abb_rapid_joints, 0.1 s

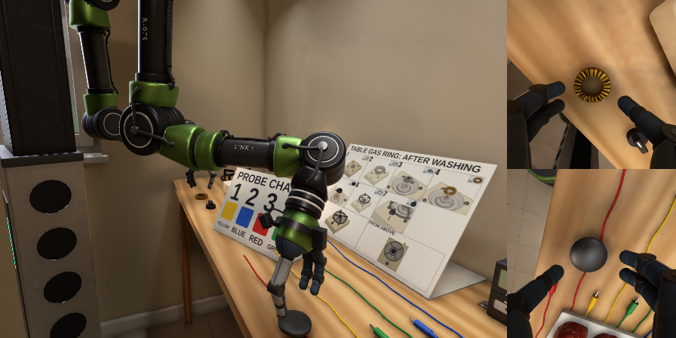R joints 63 -13 102 -36 -103 -71, 148 -488 59, 2 0 -100, 100 7 2, 65, tips 0 -41 145, 12 40 146, -12 40 146. L joints 13 -4 94 38 -81 100, 452 241 59, -1 2 -100, 44 -90 -2, 61, tips 0 40 145, 12 -38 146, -12 -39 146. Torso joints 838. Base. Camera -200 -732 359, 69 70 -19, 71 -70 1
T_ROB_R: MoveAbsJ [63.4,-13.0,102.3,-36.2,-103.5,-71.4], vmax, fine, tool0;
T_ROB_R: g_MoveTo 64.7;
T_ROB_R: Set_thumb [0.0,-41.5,145.3];
T_ROB_R: Set_index [11.5,40.4,146.4];
T_ROB_R: Set_middle [-11.5,40.2,146.3];
T_ROB_L: MoveAbsJ [13.0,-4.5,94.2,38.0,-81.4,100.2], vmax, fine, tool0;
T_ROB_L: g_MoveTo 61.3;
T_ROB_L: Set_thumb [0.0,39.8,145.0];
T_ROB_L: Set_index [11.5,-38.3,146.3];
T_ROB_L: Set_middle [-11.5,-38.9,146.4];
Set_torso [838.2];
Set_base [0.0,0.0,0.0];

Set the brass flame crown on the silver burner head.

T_ROB_R: g_MoveTo 65.0;
T_ROB_R: Set_thumb [0.0,-41.7,145.3];
T_ROB_R: Set_index [11.5,40.0,146.3];
T_ROB_R: Set_middle [-11.5,40.8,146.2];
T_ROB_L: MoveAbsJ [12.9,-4.1,91.9,38.2,-79.8,99.1], vmax, fine, tool0;
T_ROB_L: g_MoveTo 61.5;
T_ROB_L: Set_thumb [0.0,40.1,145.0];
T_ROB_L: Set_index [11.5,-38.7,146.4];
T_ROB_L: Set_middle [-11.5,-39.3,146.4];
Set_base [0.0,0.1,0.0];
